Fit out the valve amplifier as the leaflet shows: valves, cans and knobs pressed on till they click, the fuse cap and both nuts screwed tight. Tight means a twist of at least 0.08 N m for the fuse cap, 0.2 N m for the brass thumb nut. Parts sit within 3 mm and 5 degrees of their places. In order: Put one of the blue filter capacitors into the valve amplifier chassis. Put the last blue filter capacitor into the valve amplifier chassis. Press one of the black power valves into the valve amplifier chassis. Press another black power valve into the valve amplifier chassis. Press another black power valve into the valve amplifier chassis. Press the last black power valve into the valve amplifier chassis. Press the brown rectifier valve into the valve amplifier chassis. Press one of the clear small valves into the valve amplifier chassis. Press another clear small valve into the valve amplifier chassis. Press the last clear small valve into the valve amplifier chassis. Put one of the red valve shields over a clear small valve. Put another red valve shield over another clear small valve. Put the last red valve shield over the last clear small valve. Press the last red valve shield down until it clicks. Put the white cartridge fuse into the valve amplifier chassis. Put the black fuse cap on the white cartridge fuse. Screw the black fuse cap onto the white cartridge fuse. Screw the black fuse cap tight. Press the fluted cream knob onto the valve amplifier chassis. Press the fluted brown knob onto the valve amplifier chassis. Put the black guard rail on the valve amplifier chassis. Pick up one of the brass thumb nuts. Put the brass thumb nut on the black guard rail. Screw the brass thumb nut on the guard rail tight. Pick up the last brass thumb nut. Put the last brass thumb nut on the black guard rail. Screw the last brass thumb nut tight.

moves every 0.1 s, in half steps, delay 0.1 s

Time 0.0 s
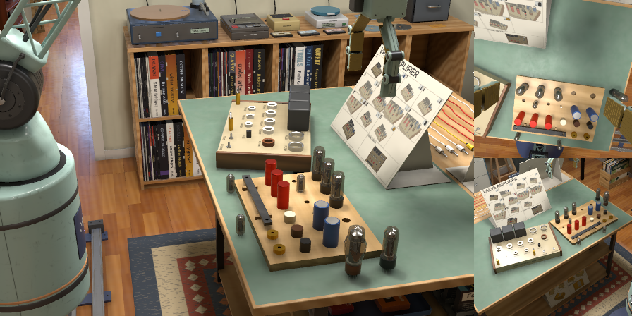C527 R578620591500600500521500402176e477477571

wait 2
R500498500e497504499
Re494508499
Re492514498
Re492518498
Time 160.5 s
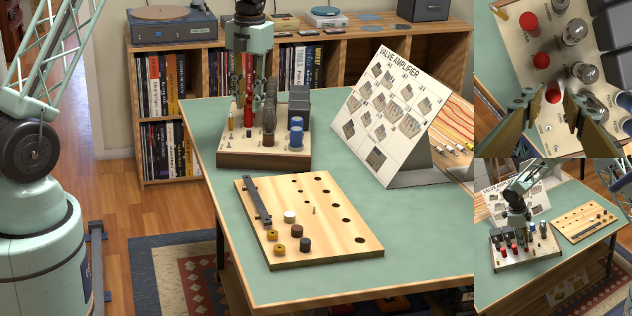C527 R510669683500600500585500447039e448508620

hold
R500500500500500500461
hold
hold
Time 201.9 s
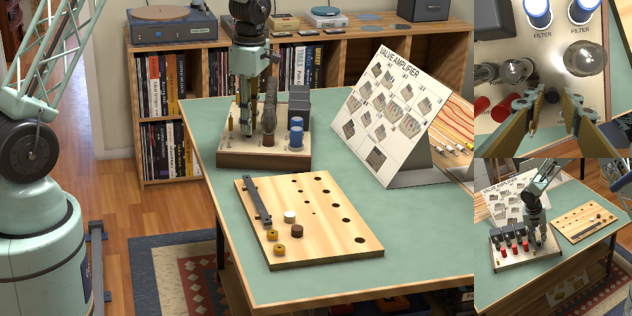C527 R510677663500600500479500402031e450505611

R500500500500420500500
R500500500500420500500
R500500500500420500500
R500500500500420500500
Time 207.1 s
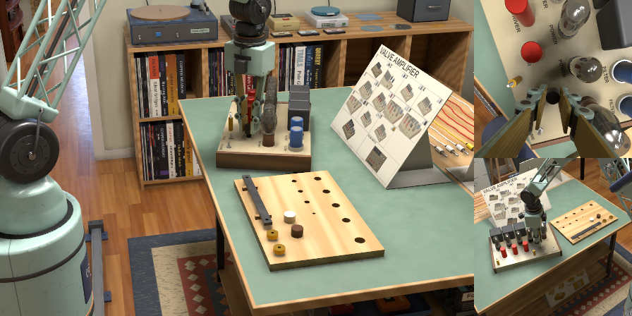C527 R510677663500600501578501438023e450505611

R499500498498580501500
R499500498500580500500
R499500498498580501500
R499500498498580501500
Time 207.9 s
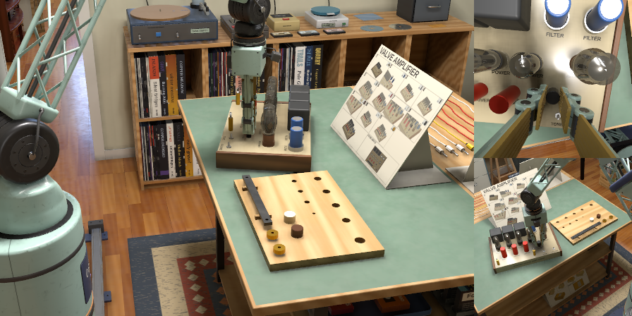C527 R510677663501600500469501405023e450505611

R497500499498580501500
R497500499501580502500
R497500499501580502500
R498500501500580500500
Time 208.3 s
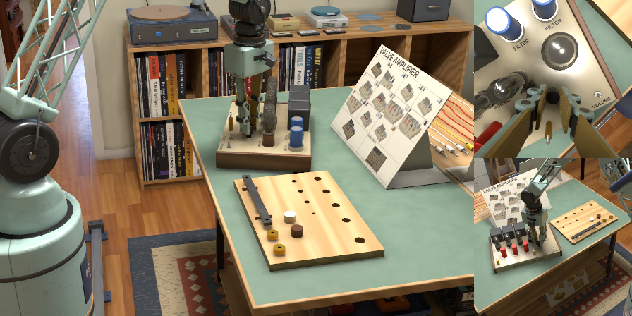C527 R510677663500600500420500440023e450505611

R498500501500580500500
R498500501501580502500
R500500500501580502500
R498500501500580500500
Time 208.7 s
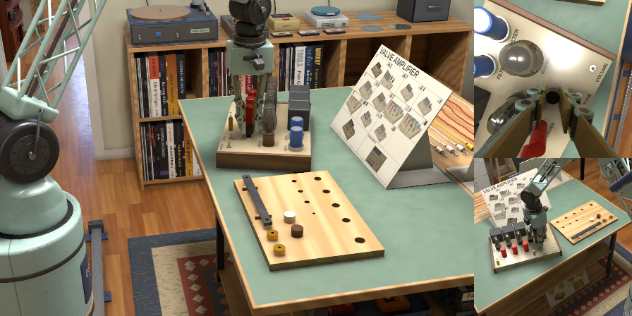C527 R510677663500600500401500489023e450505611

R500500500500580500500
R498500501500580500500
R500500500501566502500
R500500500500534500500
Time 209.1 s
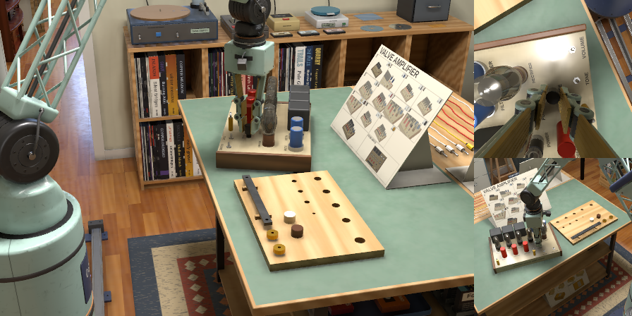C527 R510677663500600500416500554023e451505611

R500500500500508500500
hold
hold
R500500500500498500510
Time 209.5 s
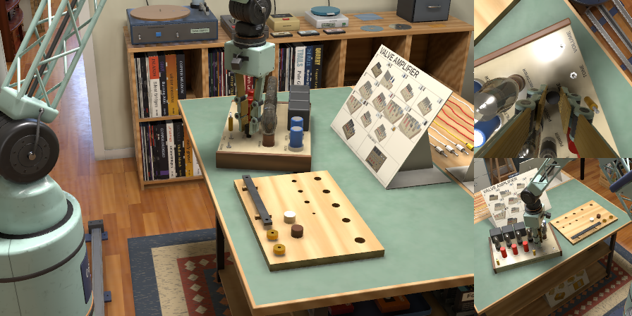C527 R510678663500600500420500561023e450505612

R500500500500500500508
R500500500500500500500
hold
R500500500500484500500
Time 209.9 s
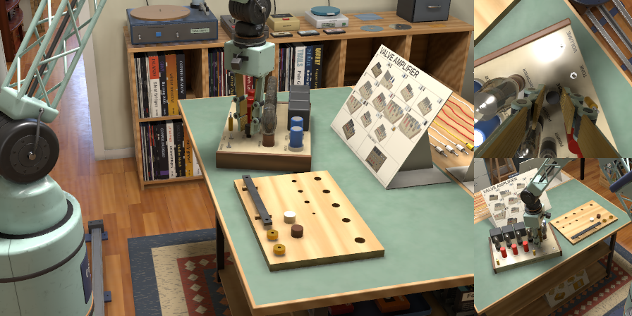C527 R510678663500600500420500560031e450505612

R500500500500452500500
R500500500500428500500
R500500500500420500500
R500500500501420502500
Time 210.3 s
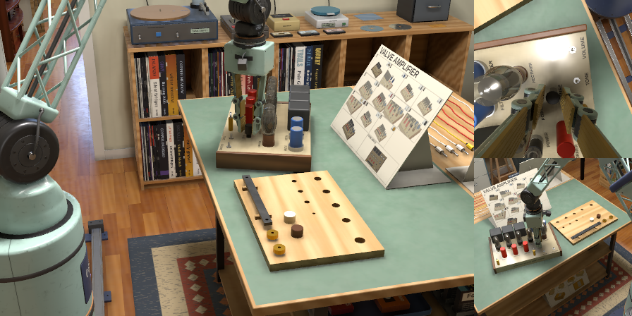C527 R510678663500600500403500526031e450505612

R500500500501420502500
R500500500500420500500
R500500500500420500500
R500500500500420500500
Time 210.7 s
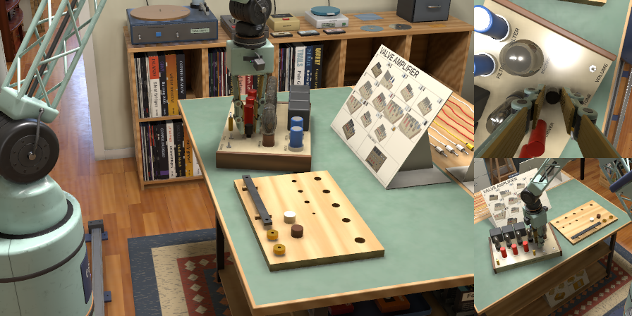C527 R510677663500600500406500466031e450505611

R500500500500418500500
R500500500500420500500
R500500500500420500500
R500500500500420500500
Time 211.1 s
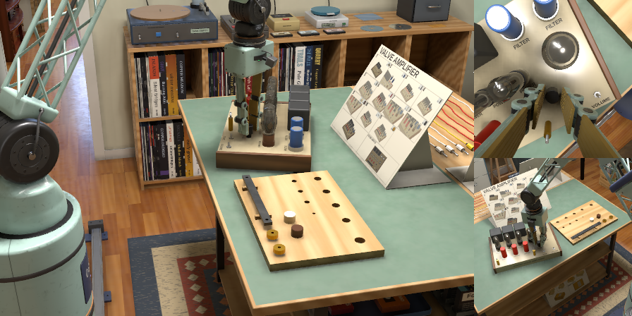C527 R510678663500600500443500418031e450505611

R500500500500420500500
R500500500500420500500
R500500500500420500500
R500500500500420500500
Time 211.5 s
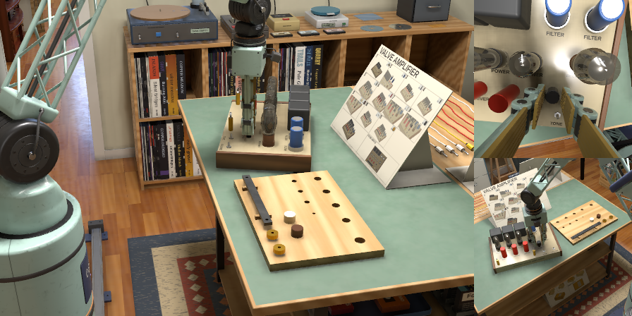C527 R510678663500600500500500400031e450505611

R500500500500420500500
R500500500500420500500
R500500500500420500500
R500500500500420500500
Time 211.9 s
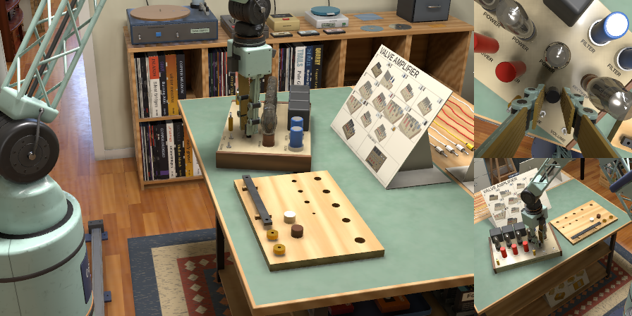C527 R510677663500600500557500418031e450505611

R500500500500420500500
R500500500500418500500
R500500500500418500500
R500500500500420500500
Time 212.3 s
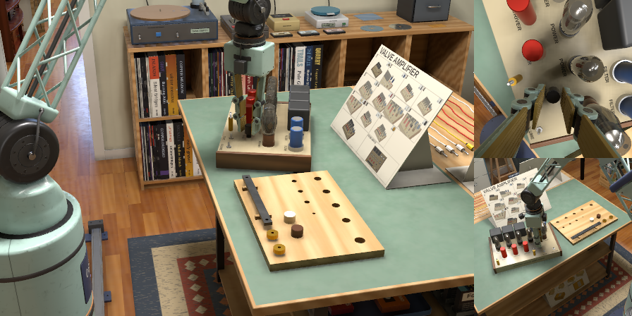C527 R510678663500600500594500466031e450505611

R500500500500420500500
R500500500500420500500
R500500500500420500500
R500500500500420500500
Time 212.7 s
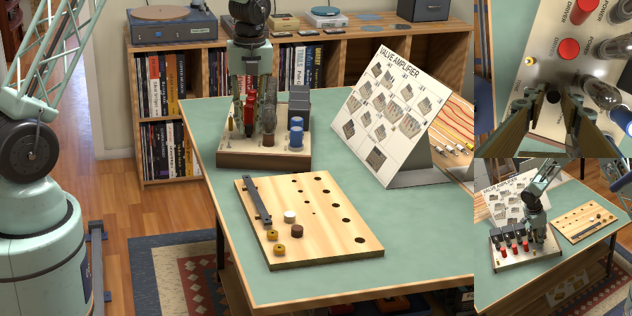C527 R510678663500600500597500526031e450505611

R500500500500420500500
R500500500500420500500
R500500500500420500500
R500500500500420500500
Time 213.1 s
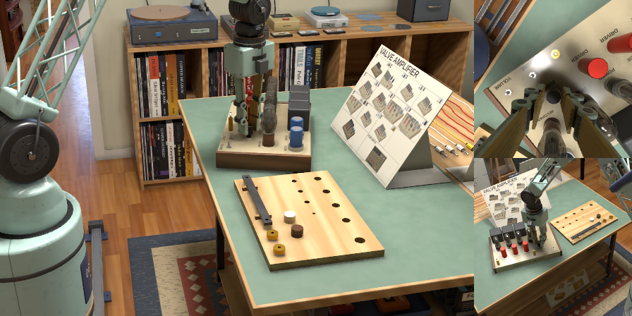C527 R510678663500600500564500577031e450505611

R500500500500420500500
R500500500500420500500
R500500500500420500500
R500500500500420500500
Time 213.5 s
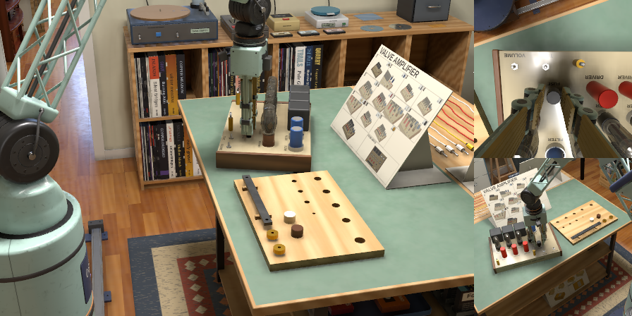C527 R510678663500600500516500599031e450505611

R500500500500420500500
R500500500500440500500
R500500500500474500500
hold
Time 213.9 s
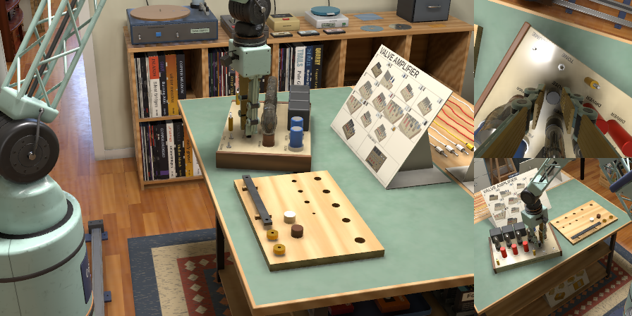C527 R510678663500600500460500592031e450505611

R500500500500502500469
hold
hold
hold
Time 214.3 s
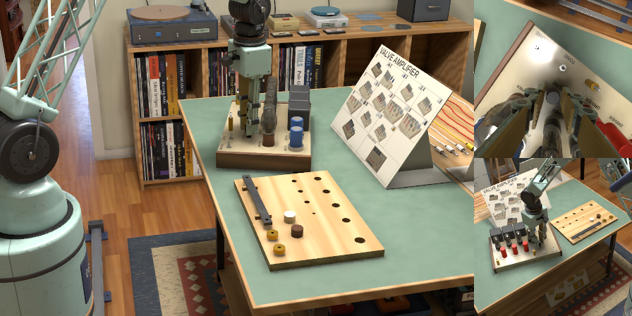C527 R510678663500600500460500592027e450505611

hold
hold
hold
R500500500500520500500
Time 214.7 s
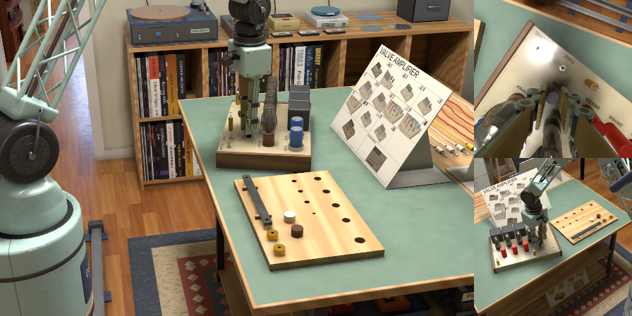C527 R510678663500600500460500592023e450505611

R500500500500554500500
R502500499500574500500
R502500499500580500500
R502500499500580500500
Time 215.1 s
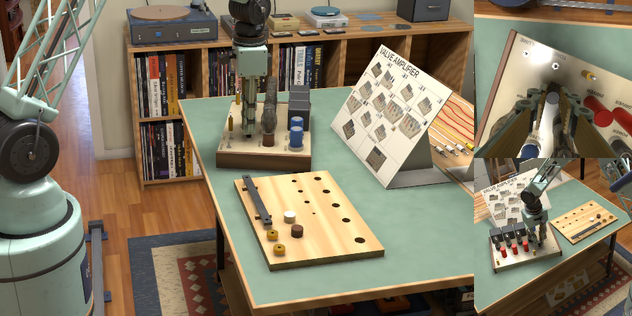C527 R510678663500600500500500600023e450505611

R500500500500580500500
R502500499500580500500
R502500499500580500500
R501500497500582500500
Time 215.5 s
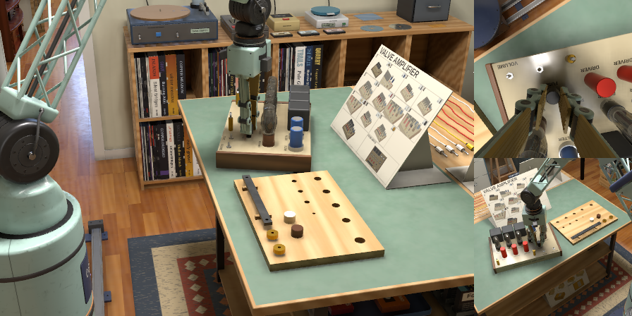C527 R510678663500600500557500582023e451505611

R501500497500582500500
R501500497500580500500
R501500497498580501500
R501500497498580501500
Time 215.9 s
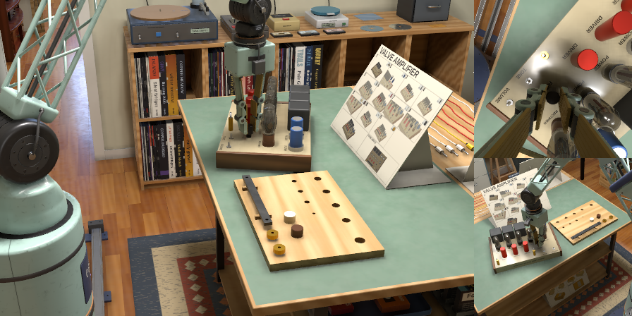C527 R510678663500600500594500534023e451505612

R501500497500580500500
R499500498499580498500
R499500498498580501500
R498500497500580500500
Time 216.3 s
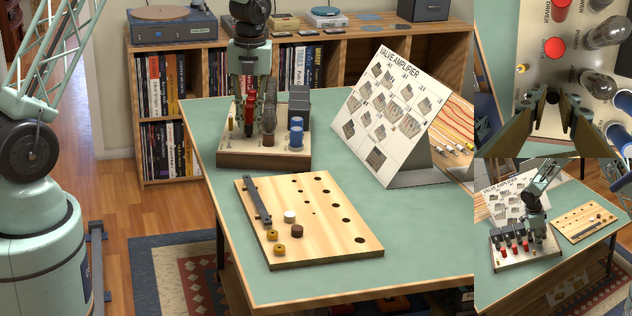C527 R510678663500600500597500474023e451505611

R498500497500580500500
R498500497498580501500
R498500497498580501500
R498500497498580501500
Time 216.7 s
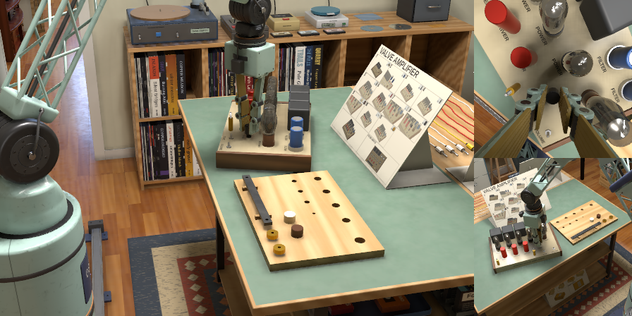C527 R510678663500600501570500428023e451505611

R499500498498580501500
R499500498498582501500
R497500499500580500500
R497500499501580502500
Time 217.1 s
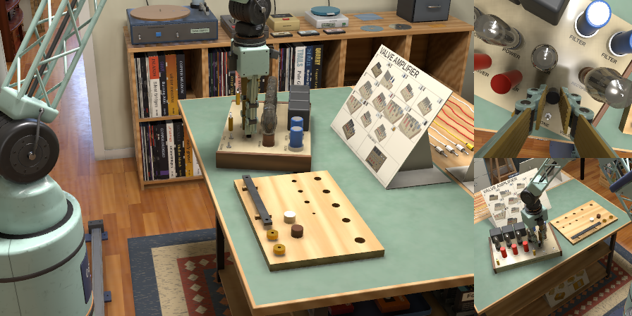C527 R510678663501600500516500401023e450505612

R497500499498580501500
R497500499498580501500
R497500499500580500500
R497500499500580500500
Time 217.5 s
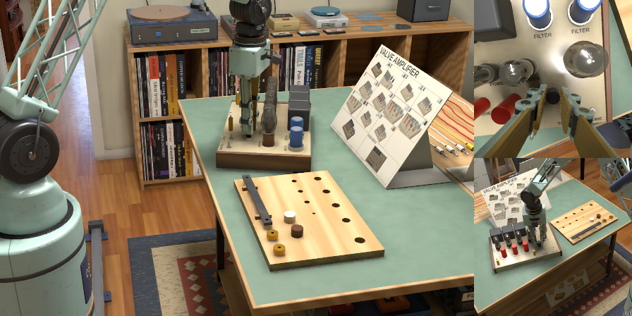C527 R510678663501600500450500413023e450505612

R497500499501580502500
R498500501500580500500
R498500501501580502500
R498500501501580502500
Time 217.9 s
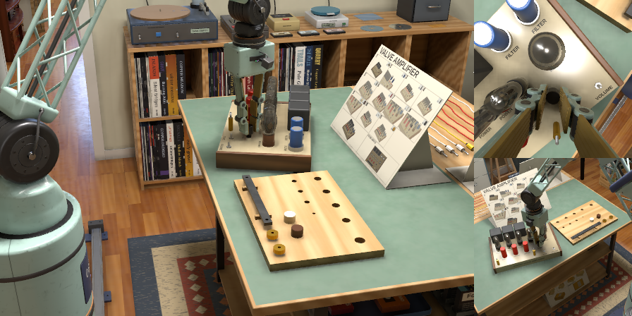C527 R510678663500600500409500458023e451505611

R498500501500580500500
R498500501500580500500
R500500500501580502500
R500500500500580500500
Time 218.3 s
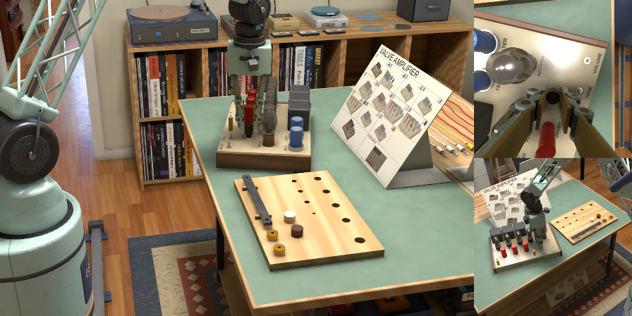C527 R510678663500600500400500510023e450505611

R500500500500578500500
R500500500500552500500
R500500500501520502500
R500500500500504500500
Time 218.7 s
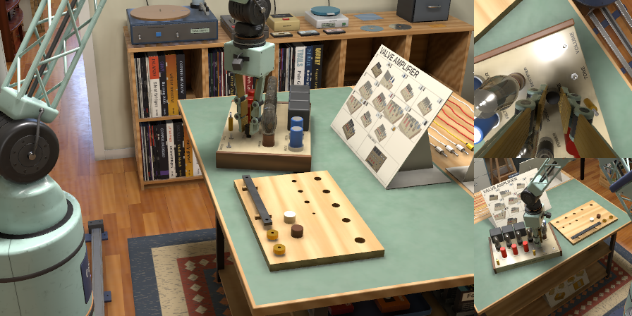C527 R510678663500600500420500559023e450505611

hold
hold
R500500500500500500510
R500500500500500500508
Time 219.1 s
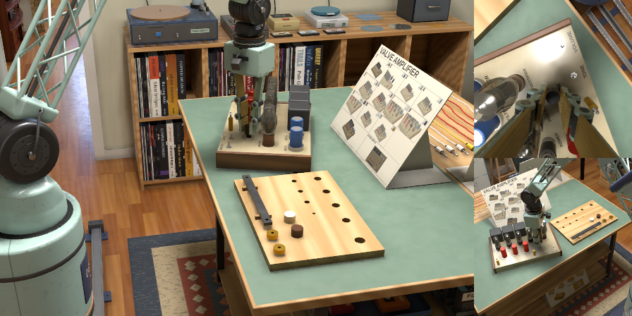C527 R510678663500600500420500560023e450505611

hold
hold
hold
hold
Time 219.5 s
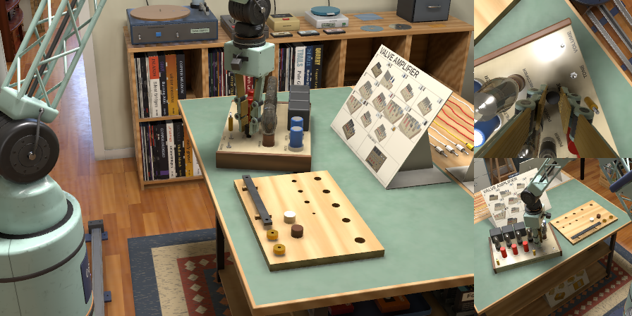C527 R510678663500600500420500560023e450505612

hold
hold
R500500500500498500500
R500500500500472500500
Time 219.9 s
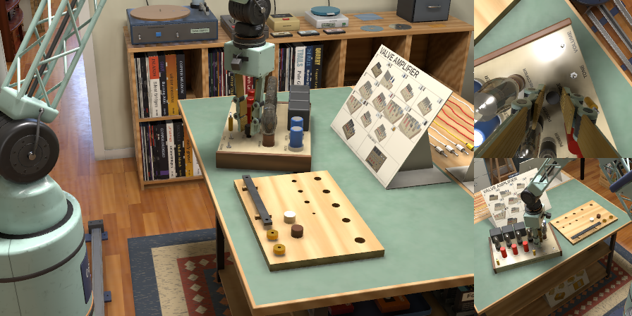C527 R510678663500600500420500560031e450505611

R500500500500440500500
R500500500500424500500
R500500500500420500500
R500500500500420500500
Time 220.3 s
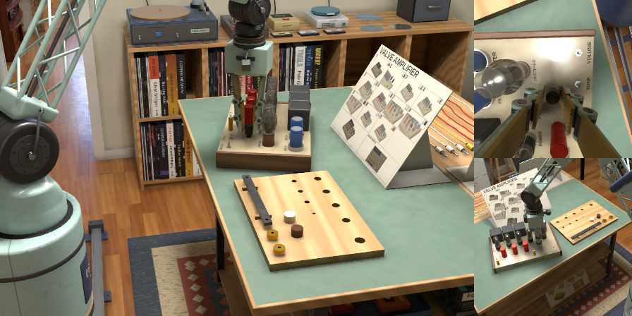C527 R510678663500600500401500512031e450505611

R500500500500420500500
R500500500500420500500
R500500500500420500500
R500500500500420500500
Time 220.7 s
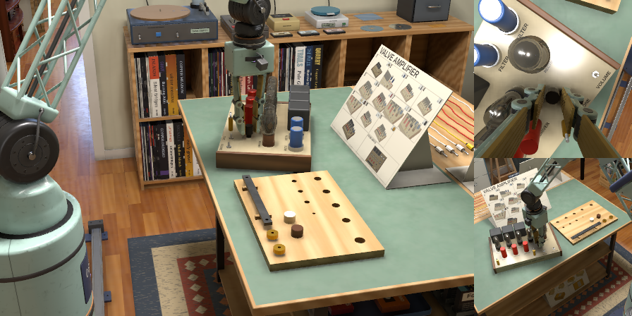C527 R510678663500600500408500460031e450505611

R500500500498420501500
R500500500498420501500
R501500502500420500500
R500500500500422500500
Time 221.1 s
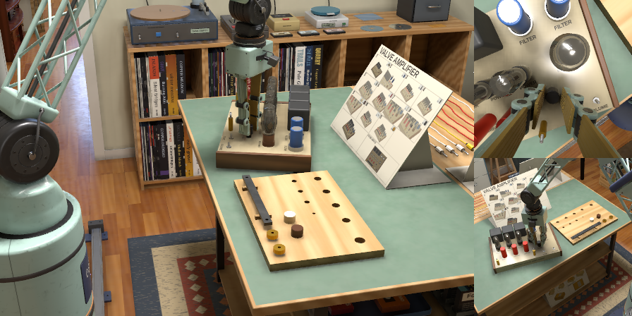C527 R510678663500600500454500411031e451505612

R500500500500422500500
R500500500500420500500
R500500500500420500500
R500500500500420500500
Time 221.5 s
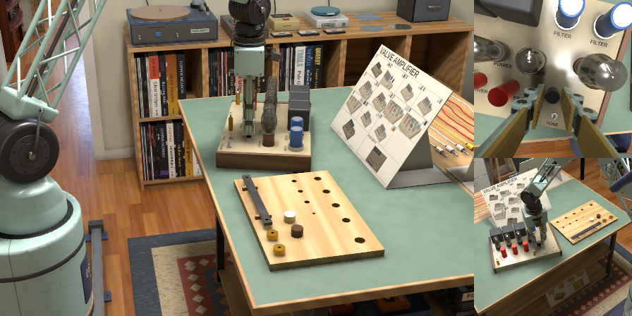C527 R510678663500600500505500400031e450505612

R500500500500420500500
R500500500500420500500
R500500500500420500500
R500500500500426500500
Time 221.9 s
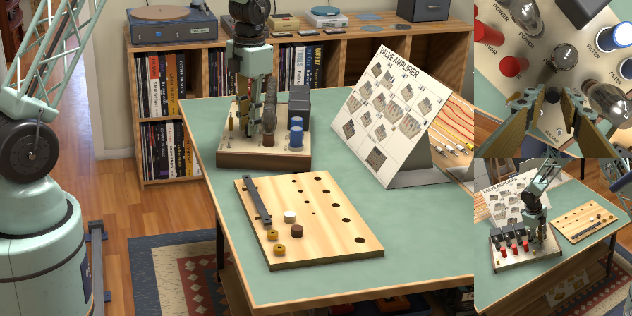C527 R510678663500600500567500426031e450505611

R500500500500454500500
R500500500
hold
R500500500500502500469
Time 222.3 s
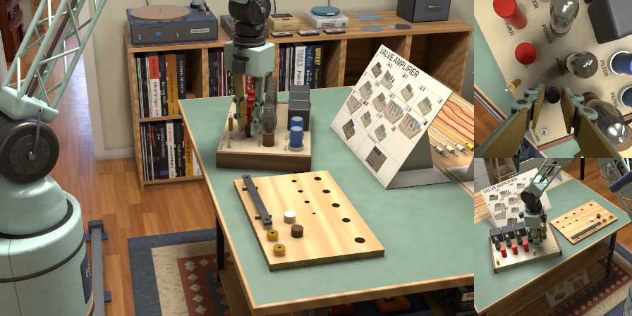C527 R510678663500600500581500441031e450505611

hold
hold
hold
R500500500500506500500
